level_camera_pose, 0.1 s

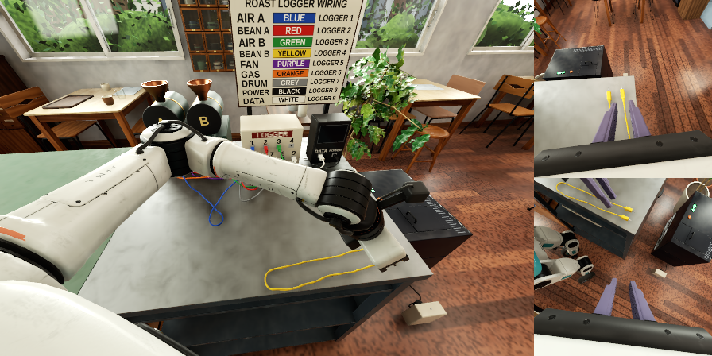R 463 283 -1, -11 97 23, 89 0 45, 29. L 261 391 214, 60 79 13, 21 0 -98, 26. Base. Head 23 40. Camera 1305, 0 64 76, 100 0 0
R616571250489597523589500545029 L565598304560579513521500402026 B500500500 E500500

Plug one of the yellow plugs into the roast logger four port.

L570600305560579513522500402023 E499500
